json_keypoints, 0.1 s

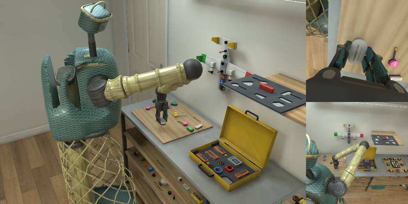R 484 56 101, 1 0 -100, 96 28 1, 41. Base. Camera 80 -1703 1188, 17 87 -46, 98 -20 -2
{"arm": {"points": [482.9, 55.5, 221.4, 454.1, 47.5, 101.2, 513.1, 64.4, 101.6]}, "base": [0.0, 0.0, 0.000]}

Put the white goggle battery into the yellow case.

{"arm": {"points": [502.7, 5.8, 222.1, 493.3, 3.1, 102.0, 513.8, 9.1, 102.2]}}
